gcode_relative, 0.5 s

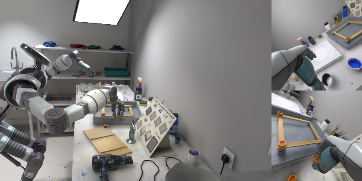R 766 -271 905, 0 0 -100, 83 56 0, 19, tips 21 38 153, 30 77 155, 6 77 154. L 564 463 1046, 0 1 -100, -99 17 0, 119, tips 21 14 152, 30 -130 154, 6 -130 154. Base. Camera 422 -1787 1560, 29 92 -27, 96 -28 8

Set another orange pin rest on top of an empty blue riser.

T1 G91 G1 X90.2 Y54.1 Z20.4 A0.0 B0.0 C0.0 S4.2
